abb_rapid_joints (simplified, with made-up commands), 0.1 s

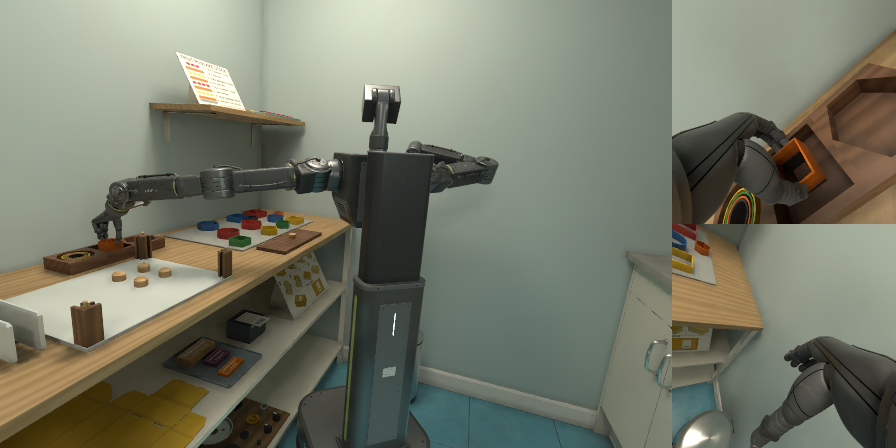R joints 142 84 -122 138 79 -78 54, 406 -286 226, 0 0 -100, 100 0 0, 81, tips 13 -10 103, 18 89 104, 3 90 105, -11 90 102, -24 88 86. L joints 116 103 -122 42 98 -44 -12, 237 846 58, 1 1 -100, -64 -77 -1, 45, tips 13 -9 105, 20 -67 105, 6 -67 105, -8 -36 47, -18 -36 42. Torso joints 729. Base. Camera -1062 544 406, 92 -34 -22, -33 -94 6
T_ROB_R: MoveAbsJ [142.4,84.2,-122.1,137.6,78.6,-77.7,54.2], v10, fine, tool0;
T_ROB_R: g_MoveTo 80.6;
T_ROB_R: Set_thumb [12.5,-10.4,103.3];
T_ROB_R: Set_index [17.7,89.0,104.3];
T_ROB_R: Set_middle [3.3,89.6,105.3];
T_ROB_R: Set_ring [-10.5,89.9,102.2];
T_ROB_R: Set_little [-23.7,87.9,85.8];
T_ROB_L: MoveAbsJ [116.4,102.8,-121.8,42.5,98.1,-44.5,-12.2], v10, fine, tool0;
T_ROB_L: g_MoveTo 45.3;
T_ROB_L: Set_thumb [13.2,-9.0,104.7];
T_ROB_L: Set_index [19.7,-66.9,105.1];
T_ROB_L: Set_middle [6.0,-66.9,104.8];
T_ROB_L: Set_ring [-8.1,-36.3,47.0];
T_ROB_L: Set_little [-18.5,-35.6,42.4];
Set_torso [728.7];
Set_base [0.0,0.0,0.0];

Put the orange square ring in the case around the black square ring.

T_ROB_L: MoveAbsJ [117.6,102.3,-125.1,41.5,100.4,-43.2,-13.1], v150, fine, tool0;
T_ROB_L: g_MoveTo 30.3;
T_ROB_L: Set_thumb [13.7,-23.4,102.6];
T_ROB_L: Set_index [19.1,-60.0,104.3];
T_ROB_L: Set_middle [5.8,-60.0,103.2];
T_ROB_L: Set_ring [-8.2,-36.0,46.9];
T_ROB_L: Set_little [-18.2,-35.6,42.3];
